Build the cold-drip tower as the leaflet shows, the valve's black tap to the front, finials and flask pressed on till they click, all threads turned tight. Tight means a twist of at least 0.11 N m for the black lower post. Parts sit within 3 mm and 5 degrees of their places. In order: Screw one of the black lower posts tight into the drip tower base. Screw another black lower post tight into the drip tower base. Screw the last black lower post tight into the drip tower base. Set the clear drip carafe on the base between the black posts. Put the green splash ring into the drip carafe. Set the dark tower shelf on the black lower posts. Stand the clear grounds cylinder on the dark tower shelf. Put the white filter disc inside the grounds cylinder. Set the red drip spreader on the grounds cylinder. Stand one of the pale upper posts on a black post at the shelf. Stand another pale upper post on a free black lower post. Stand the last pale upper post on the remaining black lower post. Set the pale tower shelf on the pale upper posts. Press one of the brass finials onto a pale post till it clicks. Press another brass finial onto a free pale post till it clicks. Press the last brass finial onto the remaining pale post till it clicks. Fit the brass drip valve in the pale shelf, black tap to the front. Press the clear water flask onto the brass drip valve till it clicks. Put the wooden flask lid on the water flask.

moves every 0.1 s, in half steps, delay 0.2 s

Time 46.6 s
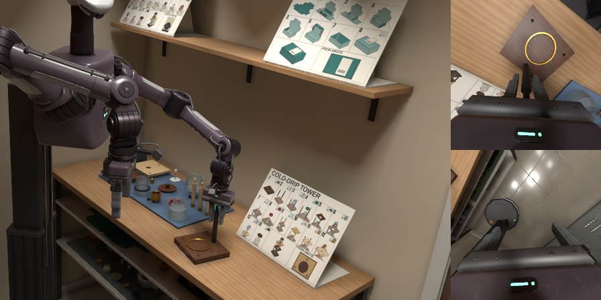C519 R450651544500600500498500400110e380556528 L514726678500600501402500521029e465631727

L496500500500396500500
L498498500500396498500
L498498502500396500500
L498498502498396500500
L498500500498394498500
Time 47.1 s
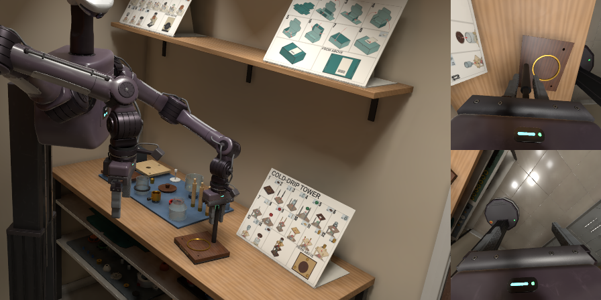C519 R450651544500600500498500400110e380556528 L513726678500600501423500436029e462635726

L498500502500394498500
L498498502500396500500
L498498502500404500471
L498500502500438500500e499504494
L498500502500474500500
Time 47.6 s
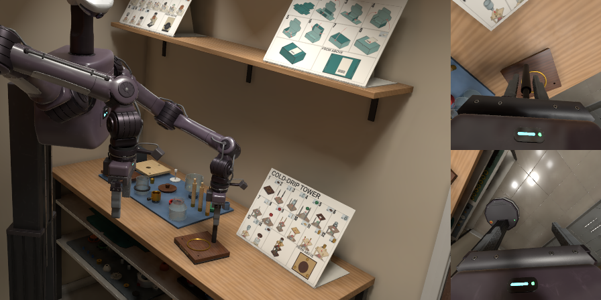C519 R450651544500600500498500400110e380556528 L513726678500600500519500402029e458642725

L498498502
hold
hold
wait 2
L496498502500544500500
L496498502500586500500
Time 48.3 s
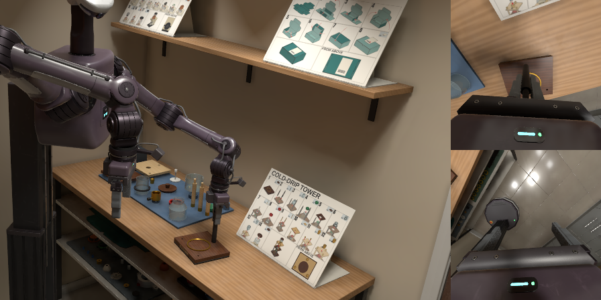C519 R450651544500600500498500400110e380556528 L514726678500600500530500405016e458642725

L496498502500600500500
L496498502500600500500
L496498502500600500500
L497498504500602500500
L497498504500602500500
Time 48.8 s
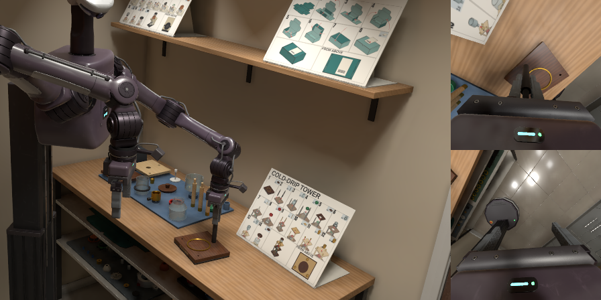C519 R450651544500600500498500400110e380556528 L514726677500600500453500412016e461638726

L497498504502600500500
L497498504502600500500
L498498504502602500500e518474496
L498498504502602500500
L498498504502600500500
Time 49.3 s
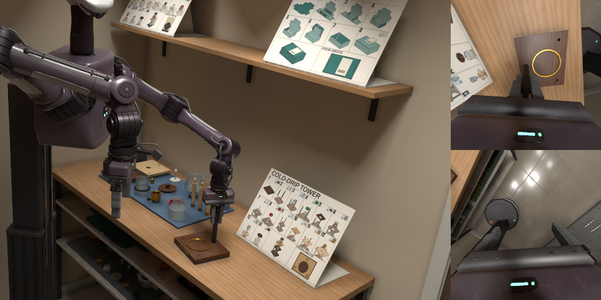C519 R450651544500600500498500400110e380556528 L513726677500600500401500488016e464632727

L499498506502600500500
L498498504502600500500
L498500504502600500500
L500500504502596500500
L500500504502576500500
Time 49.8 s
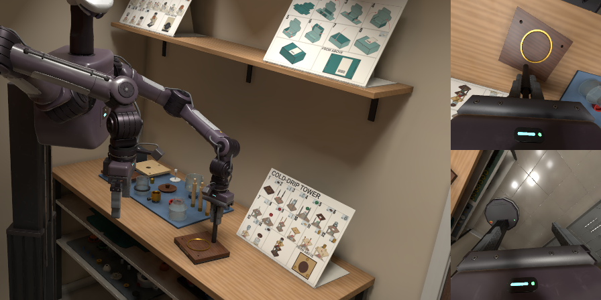C519 R450651544500600500498500400110e380556528 L513726677500600500433500574016e467627727

L500500504502554500500
L500500504500544500500
L500500504500542500500
L500500504502540500500
L500500502502538500500e507486491
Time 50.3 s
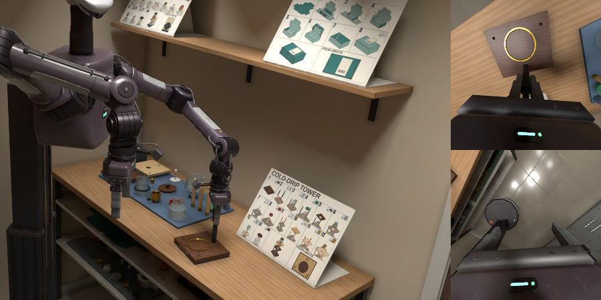C519 R449651544500600500498500400110e380556528 L513726678499600500484500599016e468624726

L500500502500530500500
L500500502500520500500
L498500502500500500500
hold
hold
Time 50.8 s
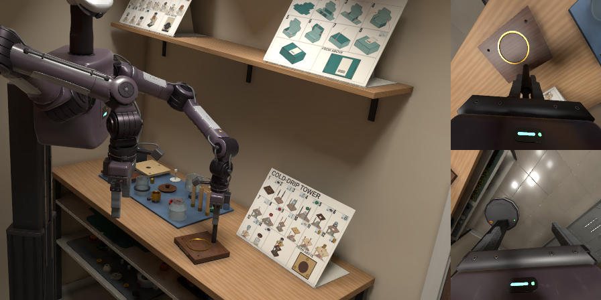C519 R450651544500600500498500400110e380556528 L513726678499600500513500599017e469621726

hold
hold
L498500502500500500500
L498500502500510500500
L498500502500524500500
L498500502500532500500
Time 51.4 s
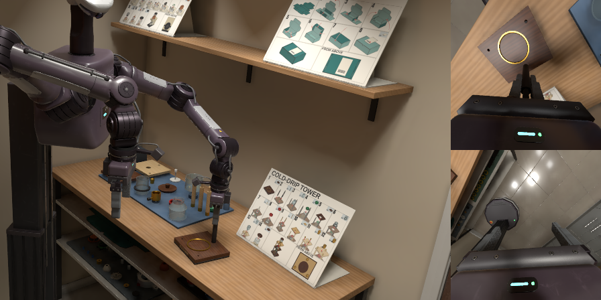C519 R450651544500600500498500400110e380556528 L513726678499600500513500599016e469621726

L498500502500530500500
L496500502500520500500
hold
hold
L496500502500512500500
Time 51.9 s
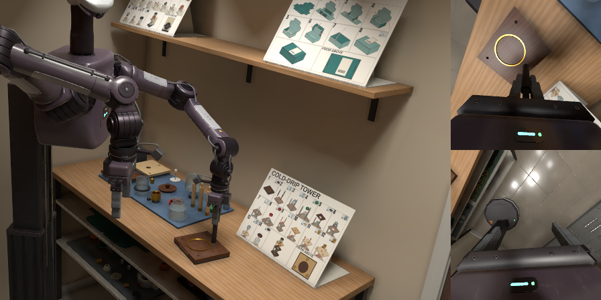C519 R450651544500600500498500400110e380556528 L513726678499600500532500595016e470620725

L496500502500520500500
L496500502500514500500
hold
hold
L498500502498502500513
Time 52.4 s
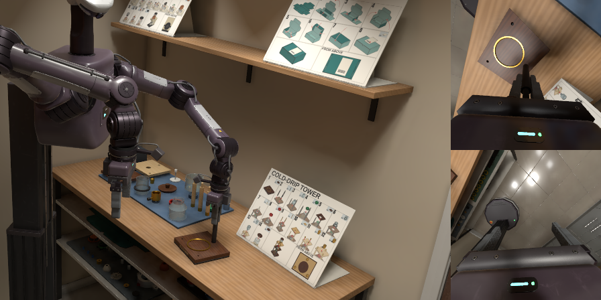C519 R450651544500600500498500400110e380556528 L513726678499600500539500592016e470619725

hold
hold
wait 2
L498498500500502500500
L498498500500478500500
L498498500500434498500
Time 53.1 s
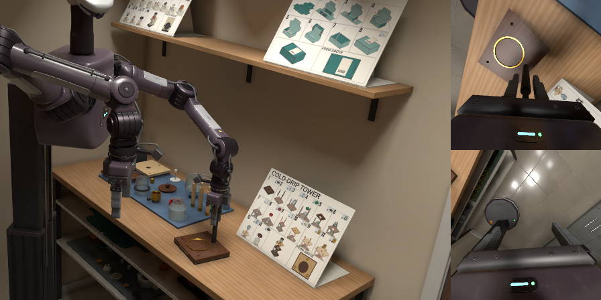C519 R450651544500600500498500400110e380556528 L513726678499600500540501592029e470620725

L496498502500406500500
L498498502500398500500
L498498502500396500500
L498500502500396500500
L498500502500396500500
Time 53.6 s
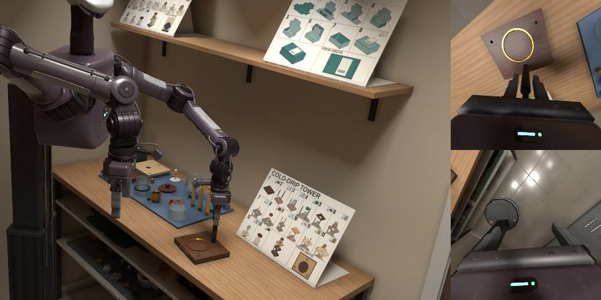C519 R450651544500600500498500400110e380556528 L513726678499600500470500595029e467625727

L498498502500396500500
L498498502500396500500
L498498502500396500500e495514495
L498500502500398500500
L498498502500396500500
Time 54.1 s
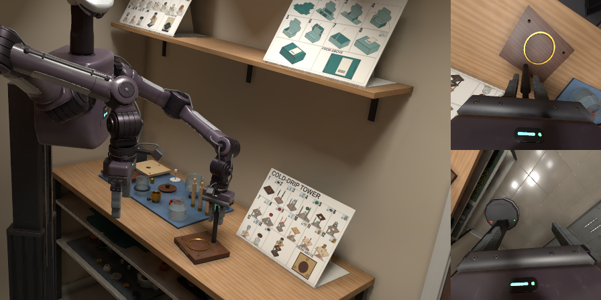C519 R450651544500600500498500400110e380556528 L513726678500600499407500536029e465631727

L496500500500396502500
L498498500500396500500
L498498502500420500500
L496500502500462500500
hold
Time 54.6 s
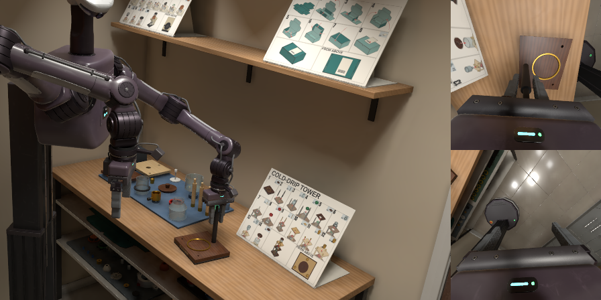C519 R450651544500600500498500400110e380556528 L513726678500600500423499436029e461636727

L498498500
hold
L498484502
L498460502e513474508
L498434502e522452515
